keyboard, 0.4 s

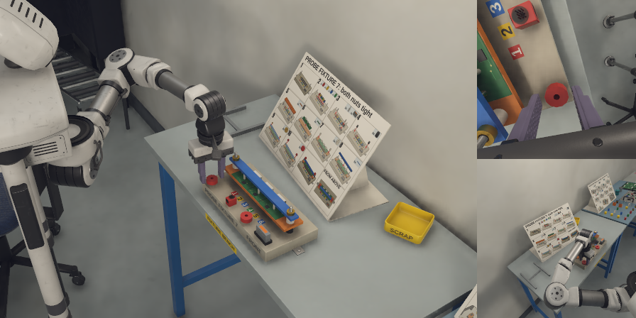R -73 1036 1277, 0 100 0, -90 0 -43, 43. Base. Camera 1097, 0 61 79, 100 0 0

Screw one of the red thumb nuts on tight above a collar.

> f8
